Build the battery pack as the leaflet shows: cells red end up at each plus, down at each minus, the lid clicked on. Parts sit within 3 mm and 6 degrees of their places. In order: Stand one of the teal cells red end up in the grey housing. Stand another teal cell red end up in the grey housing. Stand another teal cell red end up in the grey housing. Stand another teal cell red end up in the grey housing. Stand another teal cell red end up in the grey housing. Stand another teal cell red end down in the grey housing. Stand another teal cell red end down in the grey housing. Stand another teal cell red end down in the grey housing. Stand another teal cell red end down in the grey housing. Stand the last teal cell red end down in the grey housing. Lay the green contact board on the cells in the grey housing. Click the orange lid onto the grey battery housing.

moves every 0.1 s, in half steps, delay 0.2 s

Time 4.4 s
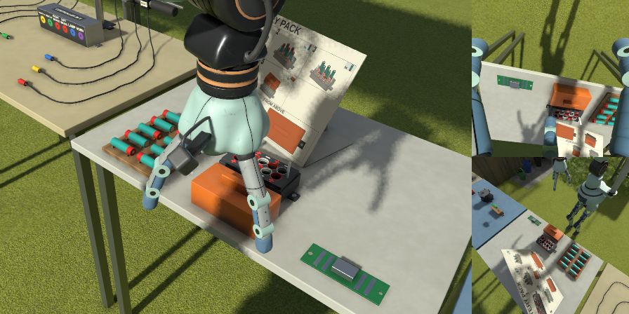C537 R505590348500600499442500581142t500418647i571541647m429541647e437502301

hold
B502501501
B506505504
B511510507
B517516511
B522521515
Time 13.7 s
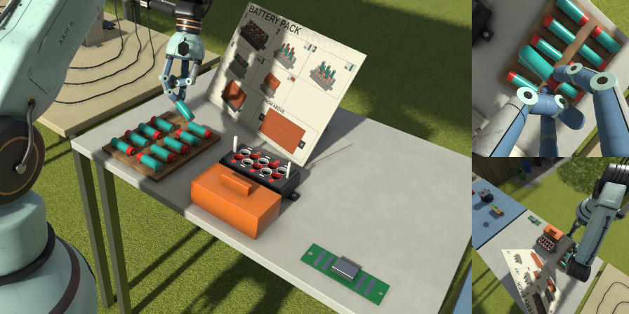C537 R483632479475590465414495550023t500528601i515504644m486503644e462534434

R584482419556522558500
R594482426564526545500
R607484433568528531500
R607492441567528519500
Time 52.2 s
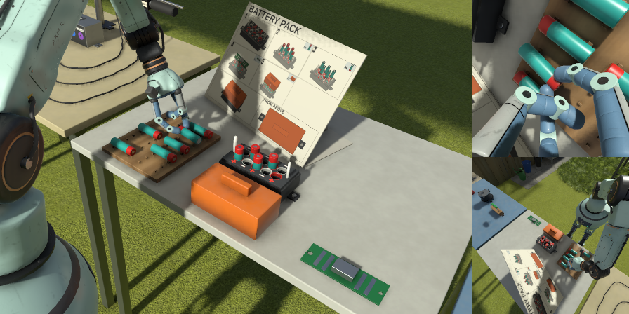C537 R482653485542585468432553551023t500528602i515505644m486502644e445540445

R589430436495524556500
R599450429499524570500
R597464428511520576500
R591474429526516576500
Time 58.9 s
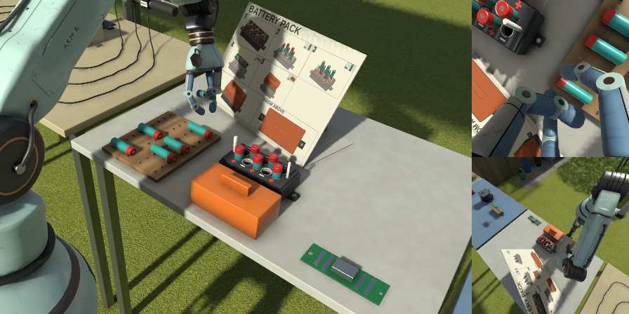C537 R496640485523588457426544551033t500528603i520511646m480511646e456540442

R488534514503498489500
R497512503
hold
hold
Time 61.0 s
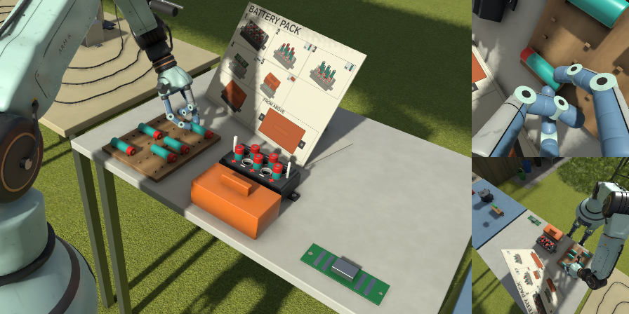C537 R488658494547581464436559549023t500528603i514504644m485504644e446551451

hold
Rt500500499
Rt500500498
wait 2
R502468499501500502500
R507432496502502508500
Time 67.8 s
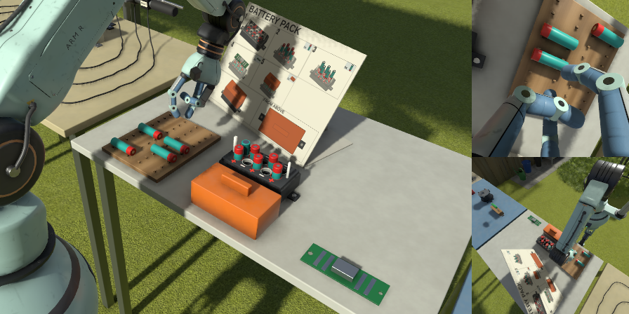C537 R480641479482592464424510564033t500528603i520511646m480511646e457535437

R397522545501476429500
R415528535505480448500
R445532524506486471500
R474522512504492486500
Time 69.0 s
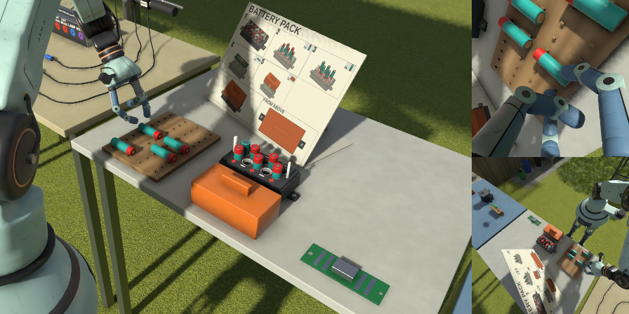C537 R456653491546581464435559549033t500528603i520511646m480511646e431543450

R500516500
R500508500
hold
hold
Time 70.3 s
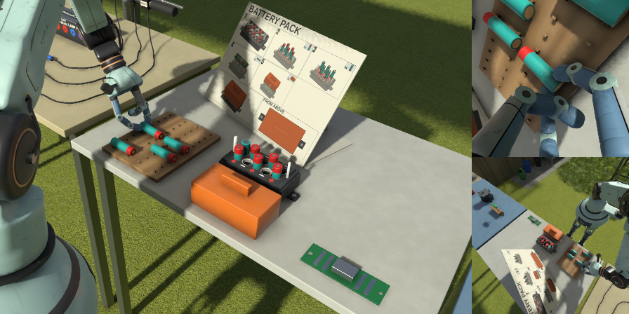C537 R456658491546581465435558549024t500528603i515504645m485504645e431546451

hold
hold
R503472497500502500500
R514442491500504506500
R547426475496512526500
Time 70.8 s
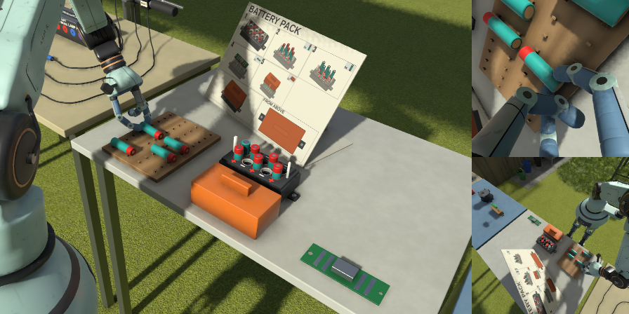C537 R456657491546581464435558549024t500528603i515504645m485504645e431544450

R580424456492518549500
R602438445498520566500
R607454441504520574500
R605466442518518576500
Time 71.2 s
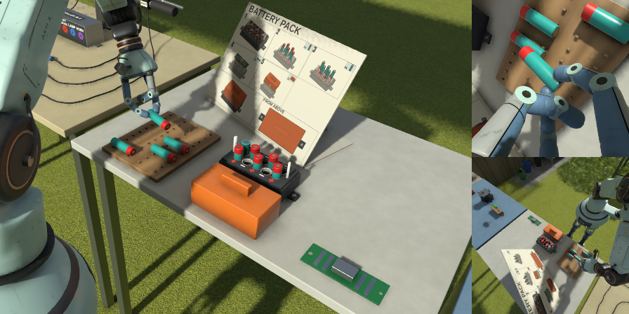C537 R468642484521589459427542554024t500528603i515504645m485504645e447533439

R599474442529516573500
R595476443544514566500
R593480441556514558500
R590480440565518547500
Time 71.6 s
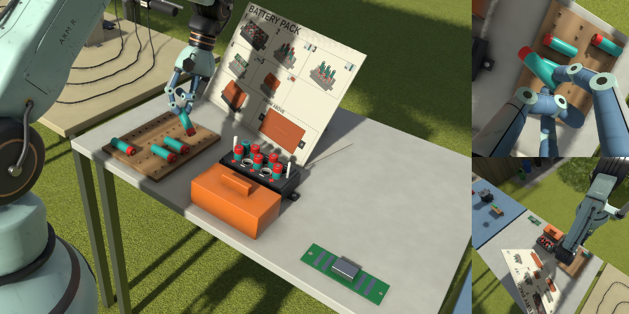C537 R488635471465590475426490567024t500528603i515504645m485504645e470531426

R590482440568520537500
R595484436572524523500
R597488434569528512500
R579502446551524503500
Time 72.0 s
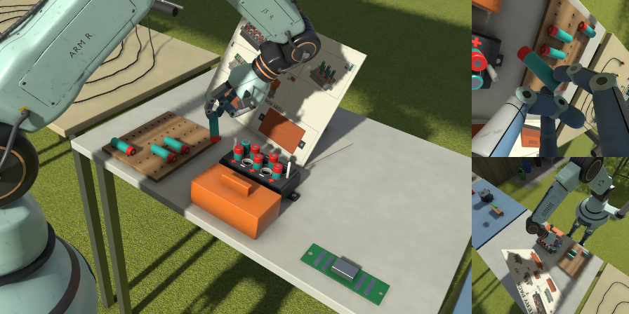C537 R505631461438576517444441559024t500528603i515504645m485504645e484533412

R556516464531516499500
R526514483515508500500
R507504496
hold
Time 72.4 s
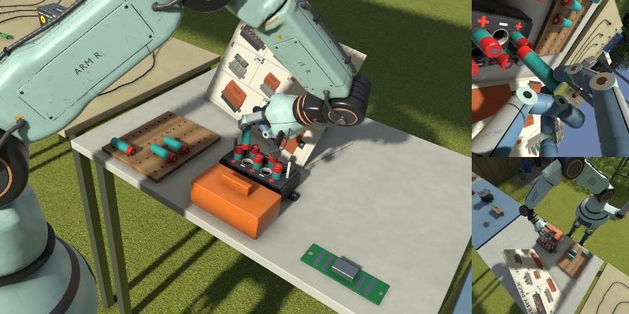C537 R523631450441558556457419539024t500528603i515504645m485504645e496538398

hold
hold
hold
R498500501
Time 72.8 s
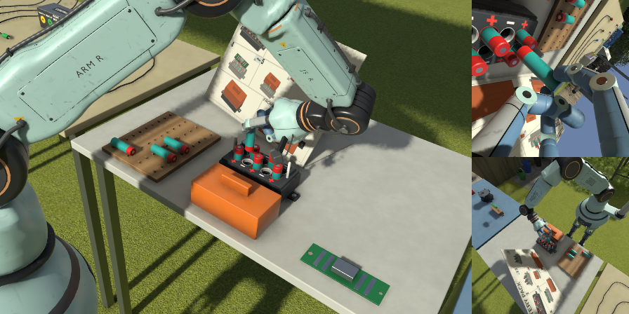C537 R523631450441558557457418538024t500528603i515504645m485504645e496538398

hold
hold
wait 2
R500514500504500501500
R500530500506498500500
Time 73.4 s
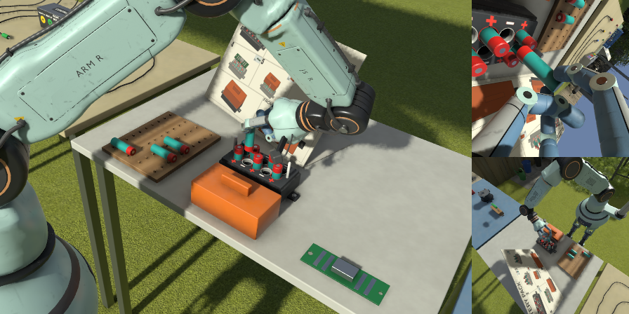C537 R523631450441558557457418538024t500528603i515504645m485504645e496538398

R500536500
R500532500
R500524500
R500518500
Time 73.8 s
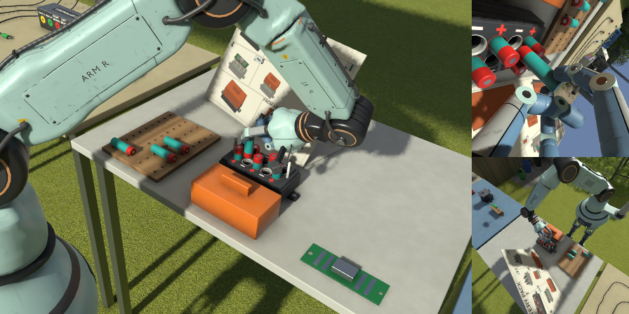C537 R523637450441556558457417536024t500528603i515504645m485504645e499541399

R500518500
R500518500
R500520500
R500524500
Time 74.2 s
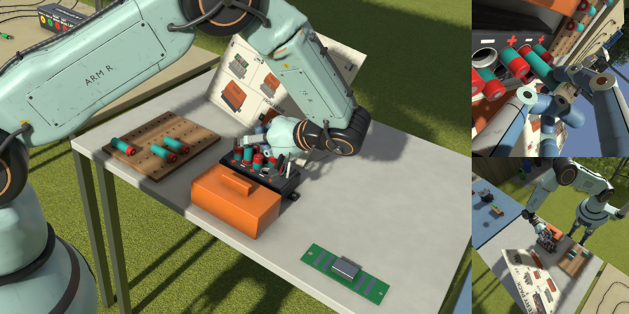C537 R523642450441556558457417536024t500528603i515504645m485504644e501545399

R500520500
R500514500
hold
hold
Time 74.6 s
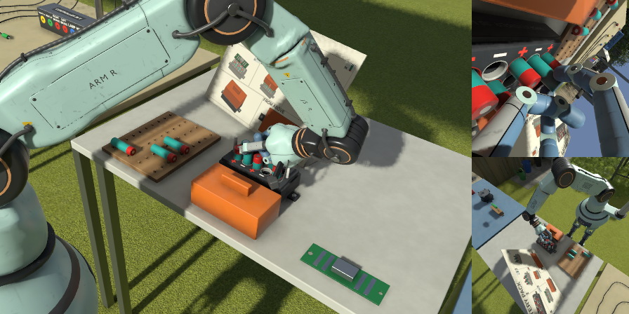C537 R523646450441556558457417536024t500528603i515504645m485504644e502547400

R500500500
hold
Rt500500499i501503498m498503499
Ri507504499m493504499
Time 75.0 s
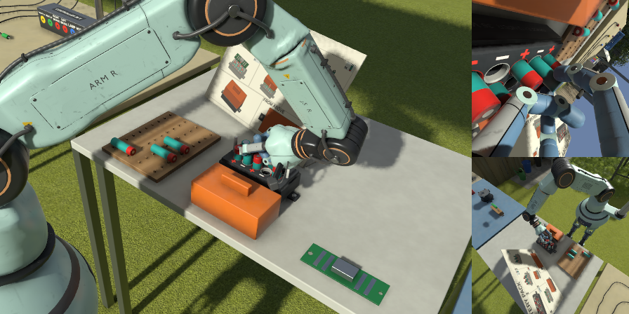C537 R523646450441556558457417536024t500528603i515504645m485504644e502547400

Rt500500499m493504499
Ri508504498m492504498
Ri505504501m497503501
Rt500500501i501503503m501503503
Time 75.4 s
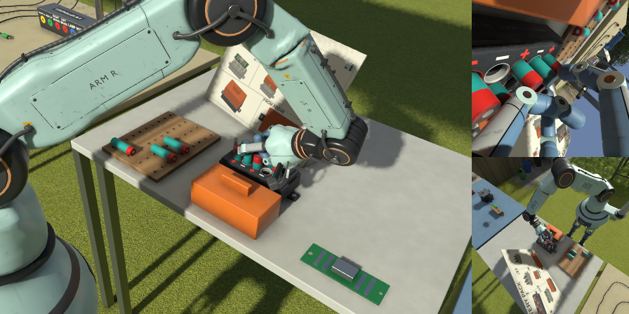C537 R523646450441556558457417536033t500528602i521508643m478508643e502547400

Ri497502503m504502503
Ri496501502m503501502
Ri497500501
Rm501500501
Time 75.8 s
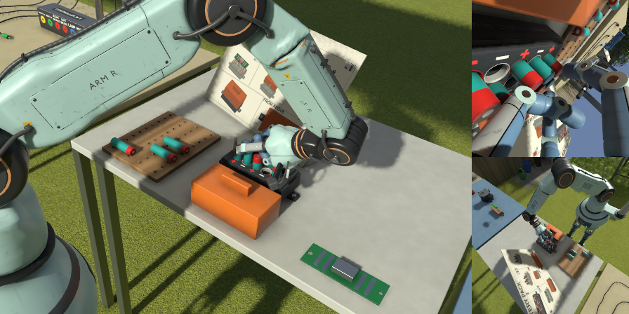C537 R523646450441556558457417536035t500528602i522511646m479511646e502547400

hold
hold
hold
R490478503498500501500m500501500
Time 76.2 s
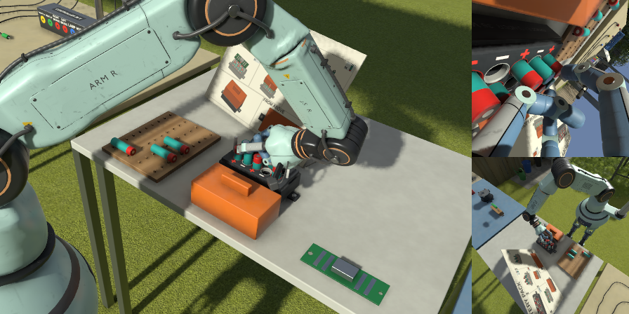C537 R523646450441556558457417536034t500528603i520511646m480511647e502547400

R475460508494498502500
R439464519472488505500
R407478531447480506500
R396490537433478500500
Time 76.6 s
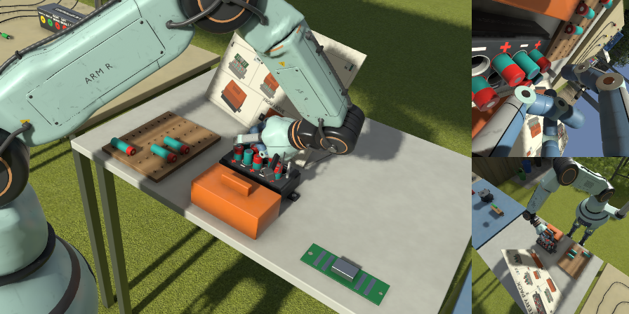C537 R516640452438560551457420542034t500528602i520511646m480512647e497541402

R402498535428478491500
R408502533429480480500
R412504532434482470500
R409504531439484460500
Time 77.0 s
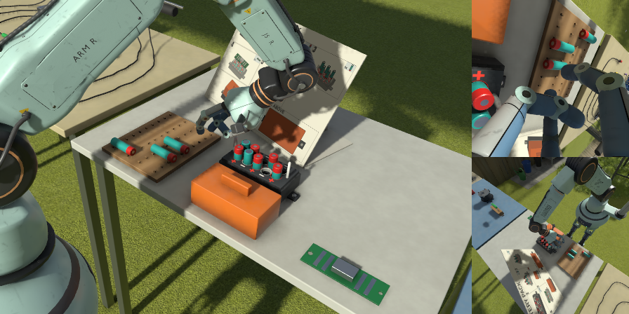C537 R495640458438579504444453568034t500528603i520511646m480512647e481533417

R411504530446484450500
R408504529455484443500
R406506528466482437500
R402508529479480433500
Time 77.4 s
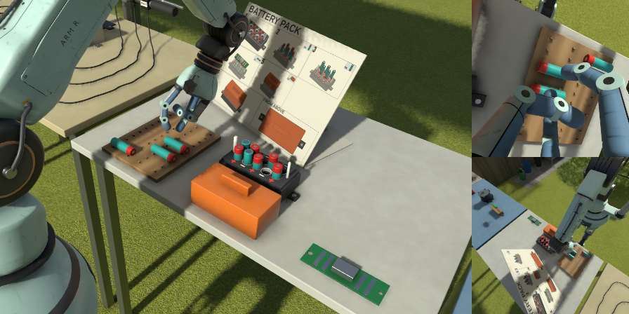C537 R476641463472588463428506569034t500528603i520511646m480512647e461529429

R395510527489478432500
R389514527503474436500
R391520526512472444500
R414526521511476461500
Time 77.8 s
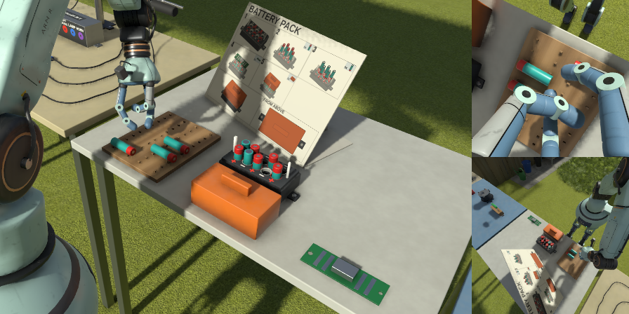C537 R455644469524586455431548554034t500528602i520511646m480512647e437528436

R443530514508484479500
R475522508504494492500
hold
R500500500500500500500
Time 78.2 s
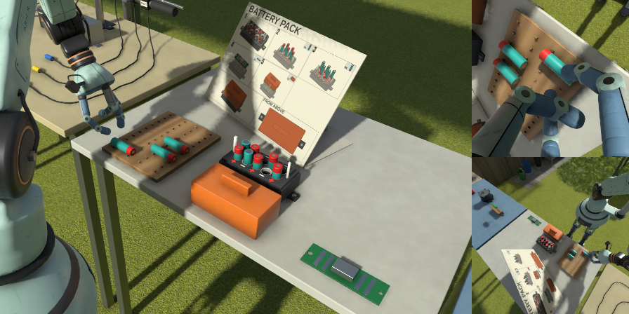C537 R442649473547581465435559549034t500528603i520511646m480512647e425531441

hold
R499502498
R502516499
R502528499
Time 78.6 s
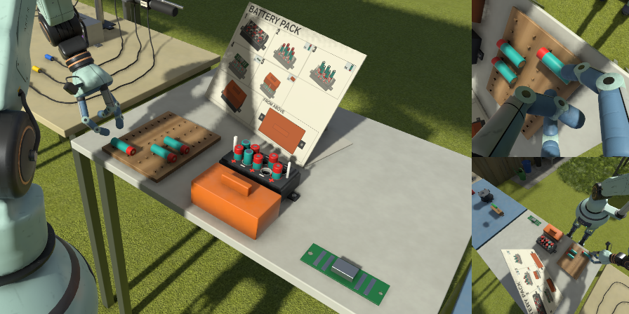C537 R442649473547581465435559549034t500528602i520511646m480512647e424531441

R500532500
R500530500
R500524500
R500516500
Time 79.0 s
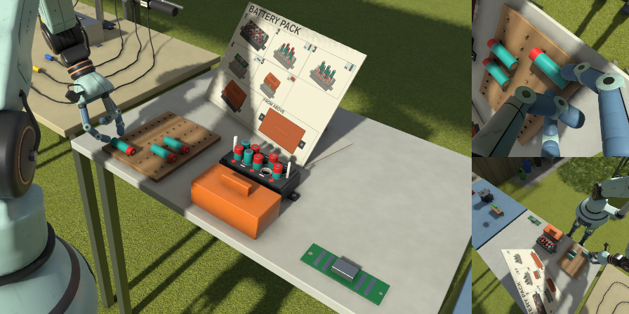C537 R442655473547581464435559549034t500528603i520511646m480512647e424535444

R500510500
hold
hold
hold
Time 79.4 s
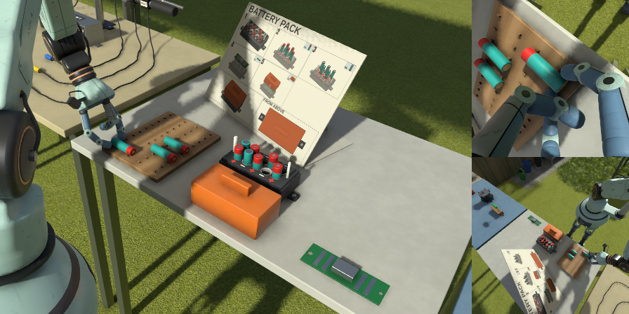C537 R442658473547581465435559549034t500528602i520511646m480512647e424536445

Ri492495500m508495500
Ri485492493m515491493
Ri484491492m516491492
Ri484492491m516492491
Ri482495491m518495491
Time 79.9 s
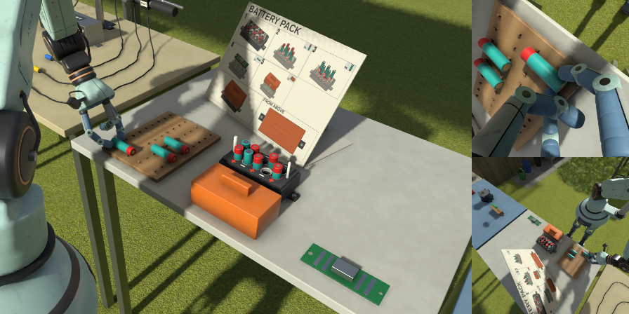C537 R442658473547581465435559549026t500528602i516507646m484507646e424536445

Ri481498491m519498491
Rm519499491
hold
hold
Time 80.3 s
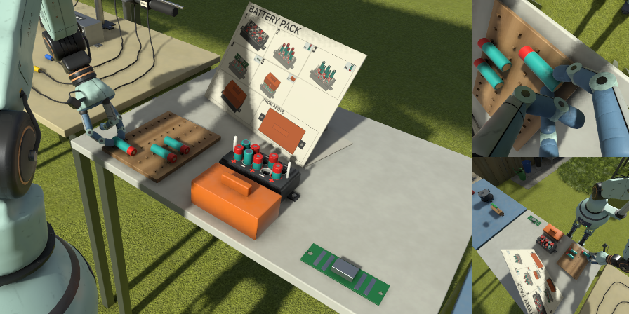C537 R442658473547581465435558549024t500528603i515504644m485504645e424536445

hold
R504470499500502500500
R510438497505506503500
R530426495520526517500
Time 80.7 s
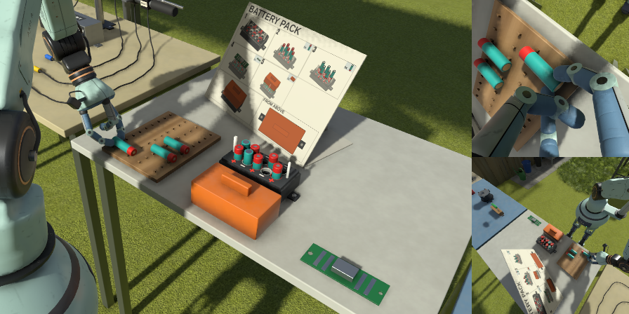C537 R443655473546581464436558549024t500528602i515504644m485505645e424535444

R554428491535546531500
R572440490544558534500
R576458489545562530500
R575472487544564526500
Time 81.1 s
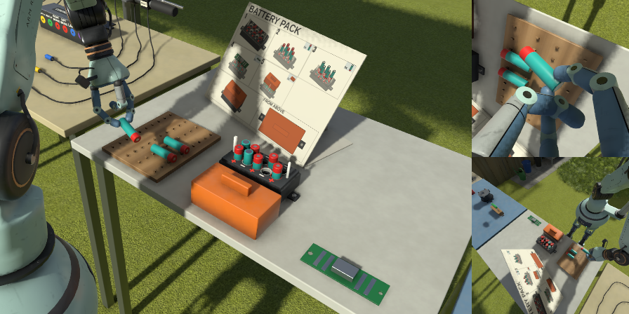C537 R450642472525593473443537573024t500528603i515504644m485505645e433523432

R575480487545566522500
R575484485545566515500
R575486485545566509500
R576488482544568501500
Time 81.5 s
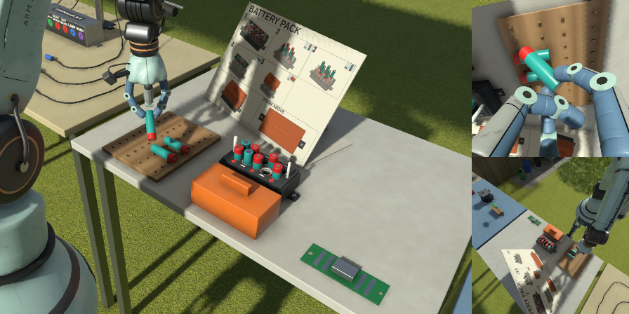C537 R468636469499600505489495599024t500528602i515504644m485505645e446511411

R575488478542570493500
R576488476538570486500
R580488473534572483500
R582488468534572481500
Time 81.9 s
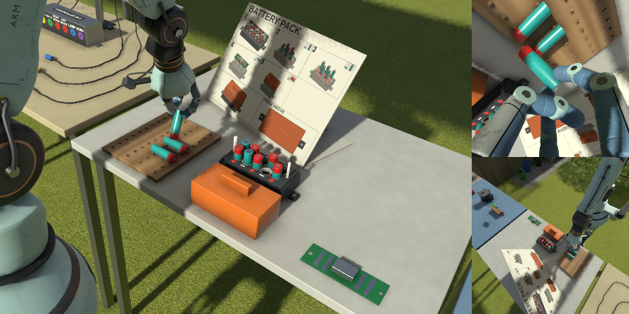C537 R483634466510594531533467589024t500528603i515504644m485505645e447507402

R585486463535572477500
R589488455533572471500
R593488450528570468500
R598490444516570465500
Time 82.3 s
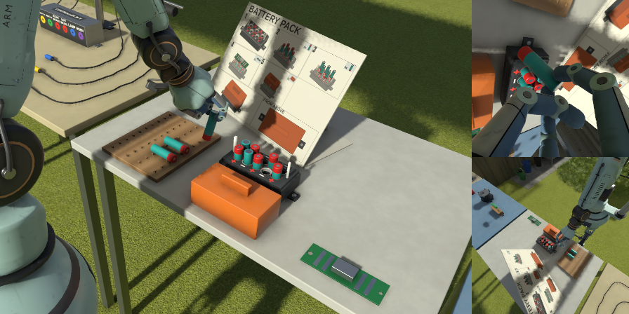C537 R505630458549578539566438543024t500528602i515504644m485505645e447506398

R598494444506566465500
R577510457500550473500
R550526472496532482500
R522520489
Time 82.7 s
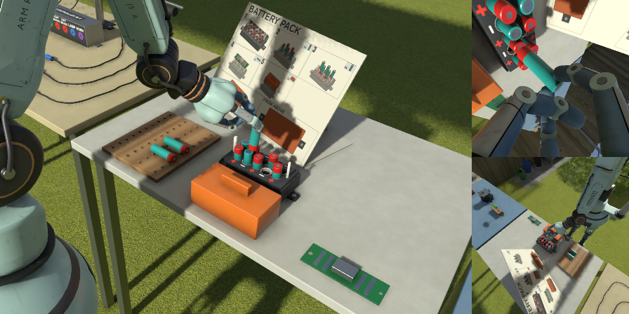C537 R526628445578561514560421507024t500528603i515504644m485505645e454511407

R505508503499504496500
hold
hold
hold
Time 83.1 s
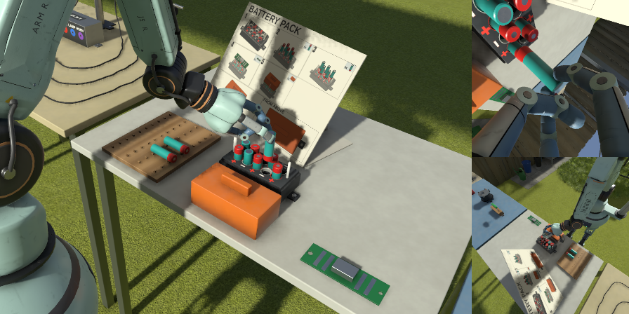C537 R529631443582557508557418504024t500528602i515504644m485505645e457515411

hold
R501514502498498501500
R501528504496496501500
R501534504
R501530502
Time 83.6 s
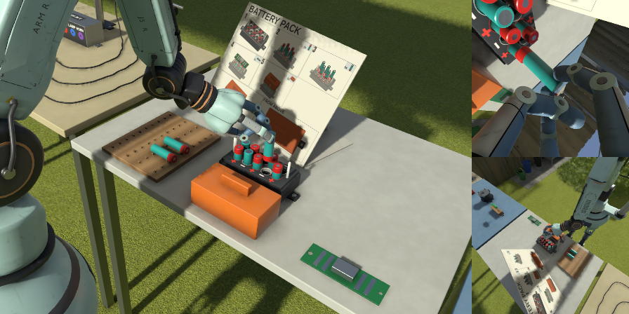C537 R529633443581558508557418506024t500528602i515504644m485505645e459517414

R500524500
R500520500
R500516500
R500518500
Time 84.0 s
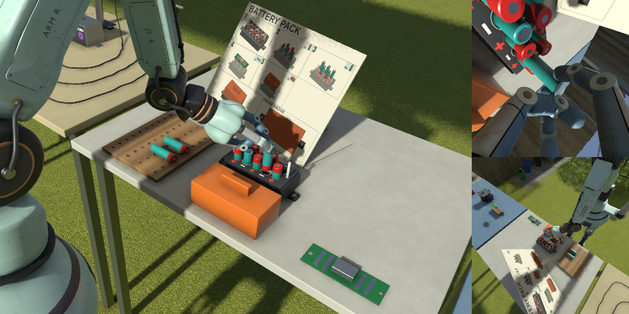C537 R529639444581558508558419507024t500528603i515504644m485505645e461520417

R500524500
R500530500
R500526500
R500516500
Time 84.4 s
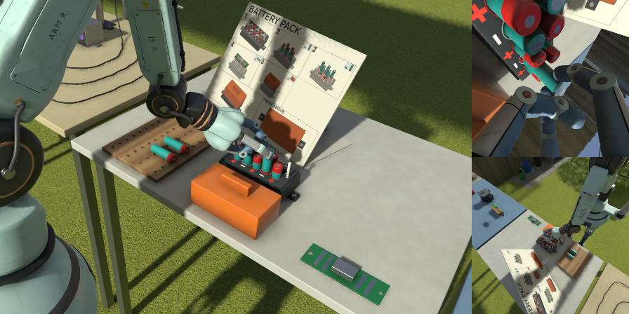C537 R529643444581558508558419507024t500528602i515504644m485505645e464523420

hold
hold
hold
Rt500500499i507504499m492505499
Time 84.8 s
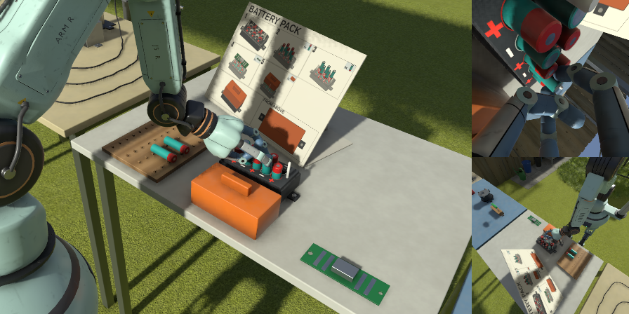C537 R529647444581558508558419507024t500528603i515504644m485505645e466526422

Rm493504499
Ri507504498m493504498
Rt500500501i509506500m493504500
Rt500500501i502504502m499503502
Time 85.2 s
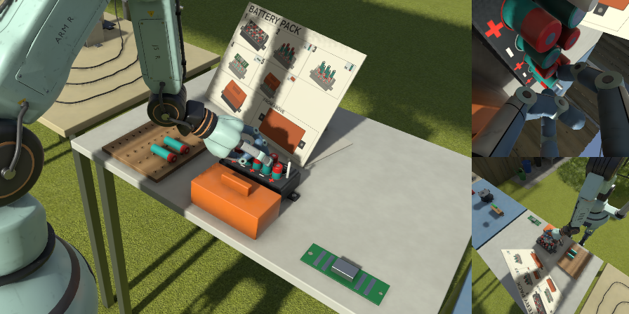C537 R529647444581558508558419507032t500528602i520507643m479508643e466526422

Ri499503503m502502503
Ri496501503
hold
Rm502500501
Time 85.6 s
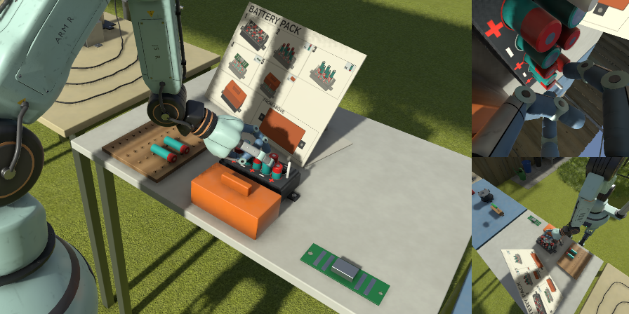C537 R529647444581558508558419507036t500528602i522512646m478511646e466526422

hold
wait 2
R491478505501498502500
R479458513500490506500
R456464526500468519500
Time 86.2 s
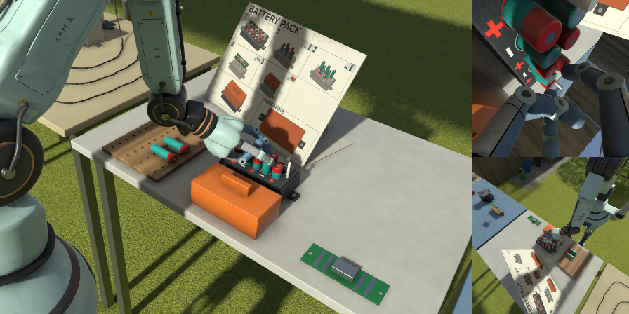C537 R529647444581558508558419507034t500528602i520511646m480511647e466526422

R436480537496446533500
R432492538487436538500
R436498537478434536500
R444500534469432529500
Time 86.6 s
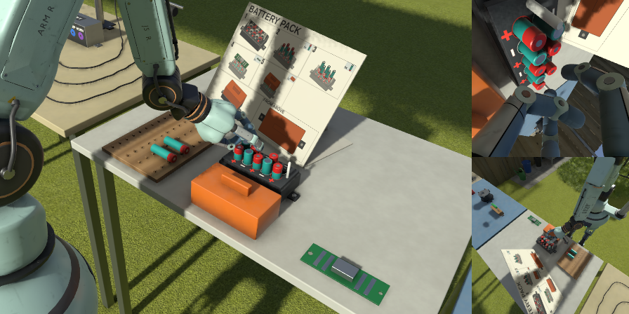C537 R520640450569568525565427522034t500528603i520512646m480511647e459515412

R451500530463432522500
R455502531462430518500
R456502533464430518500
R456502533463430516500
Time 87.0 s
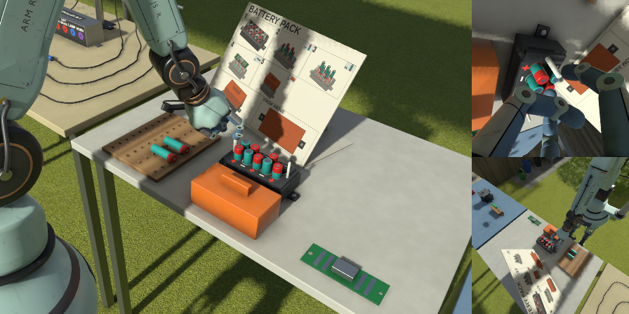C537 R505641458533588533553454571034t500528602i520512646m480511647e455510405

R458502532462430512500
R459504530459432509500
R458506528457434503500
R458506528455436495500
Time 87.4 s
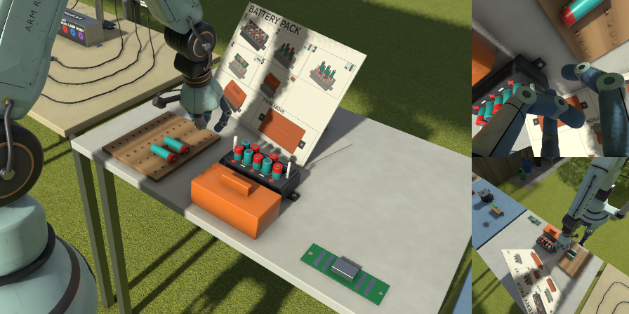C537 R495642464510598517509483598034t500528603i520512646m480511647e456514411

R458506528455438489500
R455508529453440483500
R455510529452442480500
R451514530453444477500
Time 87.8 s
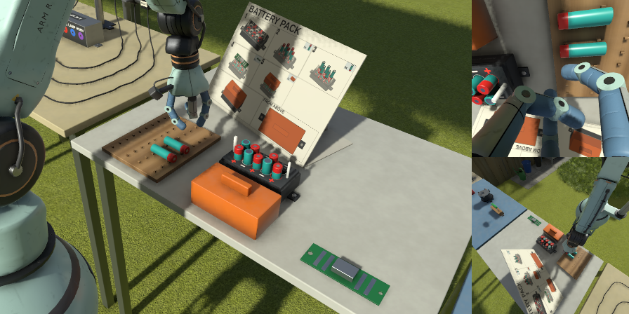C537 R487643469511599490467513594034t500528602i520512646m480511647e453518420

R451518530456448474500
R457524524468460479500
R469528516479474486500
R485518507489488493500
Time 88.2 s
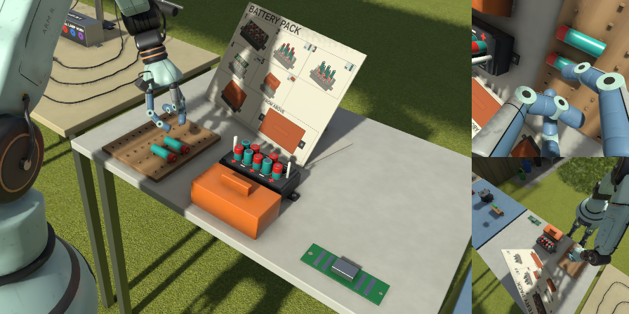C537 R478645474537587467439550562034t500528603i520512646m480511647e444528435

hold
hold
hold
hold
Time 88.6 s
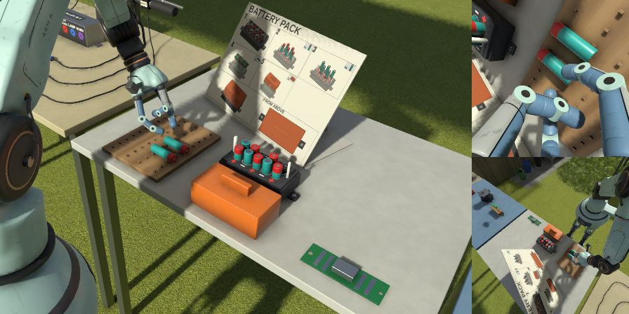C537 R474649477547580464436559549034t500528603i520512646m480511647e440533441

hold
R501518502
R501534502503500501500
R501536502
